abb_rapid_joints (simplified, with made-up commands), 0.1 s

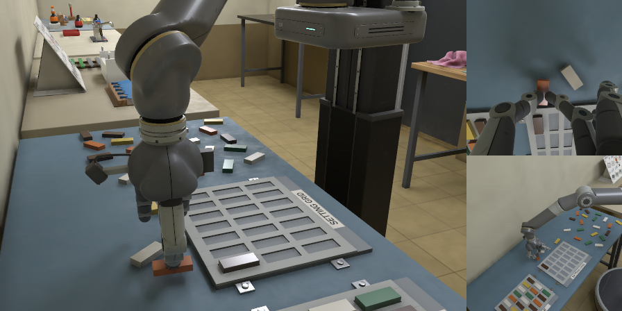R joints -34 76 5 47 -25 69 123, 655 424 50, -1 -3 -100, -24 -97 3, 1, tips 0 -13 176, 30 109 170, 0 11 178, -30 109 170. Torso joints 915. Base. Camera 842 963 419, -44 -82 -37, -88 47 0
MoveAbsJ [-33.9,76.1,4.7,46.6,-25.4,69.2,123.3], v10, fine, tool0;
g_MoveTo 1.0;
Set_thumb [0.0,-13.3,175.8];
Set_index [30.3,108.7,169.8];
Set_middle [0.0,11.1,178.2];
Set_ring [-30.3,108.7,169.8];
Set_torso [915.1];
Set_base [0.0,0.0,0.0];

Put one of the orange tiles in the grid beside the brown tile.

MoveAbsJ [-35.5,70.3,4.8,55.3,-24.8,66.4,125.2], v400, fine, tool0;
g_MoveTo 0.5;
Set_thumb [0.0,-6.2,172.4];
Set_index [30.3,108.8,169.7];
Set_middle [0.0,-1.0,173.0];
Set_ring [-30.3,108.8,169.6];
